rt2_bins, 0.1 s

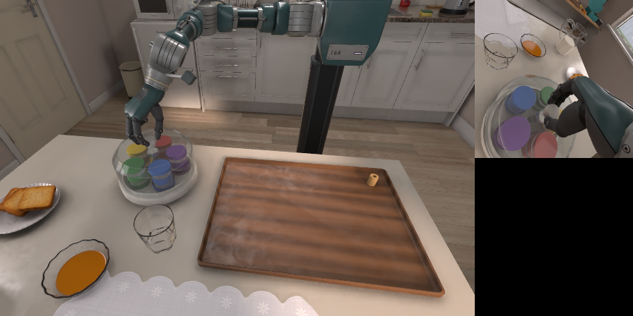R 579 -555 153, -1 -3 -100, 81 -58 1, 22, tips 15 29 124, 23 65 125, 6 67 125, -10 43 56, -22 42 51. Base. Camera 1086 -240 529, -76 -12 -63, -14 99 -2

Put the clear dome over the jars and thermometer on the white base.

0 128 128 127 128 128 128 234 128 126 129 128 129 129 128 129 129 128 128 128 128 128 128 128 128 128
